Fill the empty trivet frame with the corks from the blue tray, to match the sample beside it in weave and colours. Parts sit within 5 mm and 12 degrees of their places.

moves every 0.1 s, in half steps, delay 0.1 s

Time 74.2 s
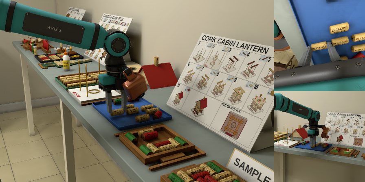C518 R485600510500600500588500547043

R523452436500438500500
R533466410500412500500
R541480389500394500500
R544490378500384500500
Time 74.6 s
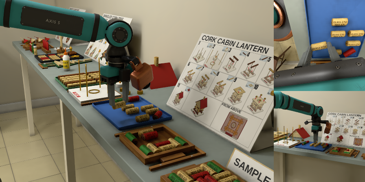C518 R490594499499600501563500577043

R548494372499378498500
R549498370499376498500
R546504374499378498500
R544514379498384499500
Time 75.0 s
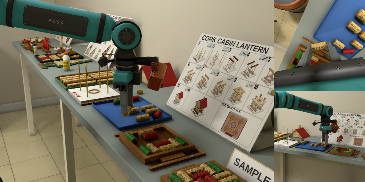C518 R496594482500600501512499599043

R536520398498400499500
R528520421498424499500
R515514448498450499500
hold
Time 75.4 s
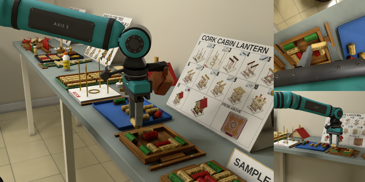C518 R502597466500600500461500592043

hold
hold
hold
hold
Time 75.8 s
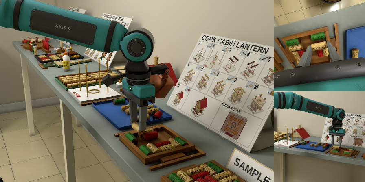C518 R503597464500600500454500589043

R498514501
R498530501
R498538501
R497534503
R497524503
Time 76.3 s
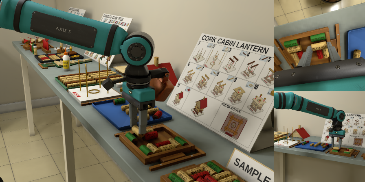C518 R503602464500600500454500589043

R497514503
R498508501
R498502501500500500510
R498500499500500500507
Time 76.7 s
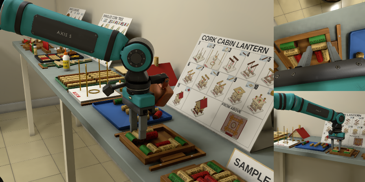C518 R503605464500600500454500589044

hold
hold
hold
hold
R498482501
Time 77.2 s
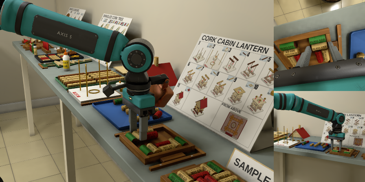C518 R503605464500600500454500589050

R497468503501502498500
R494454521501512498500
R486450546500526500500
R477456591500552500500
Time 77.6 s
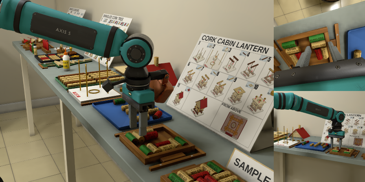C518 R502600466500600500459500591050

R469466635500576500500
R462480664502594501500
R458488679502602501500
R457494683502606501500
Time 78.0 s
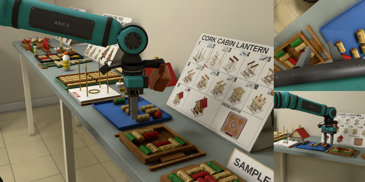C518 R498596488500600500501500600050

R454496685502608501500
R456498685502608501500
R457500683502606499500
R459508676502602501500
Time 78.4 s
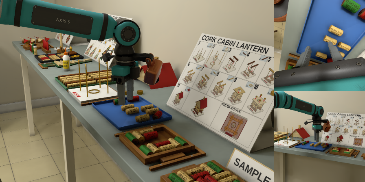C518 R491595516500600500555500583050

R461516662502594501500
R468520630502574501500
R476518595502554501500
R484510556502532501500
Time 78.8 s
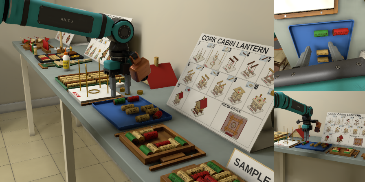C518 R486598540500600500587500550050

hold
hold
hold
hold
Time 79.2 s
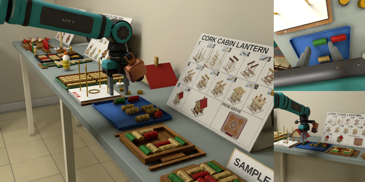C518 R485599542500600500589500546050

hold
R500514500
R500530500
R500536500
R500532500
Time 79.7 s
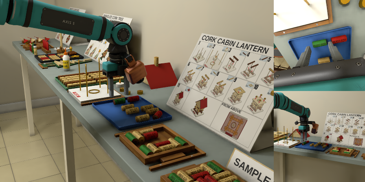C518 R486602542500600500589500546050

R498520499
hold
hold
hold
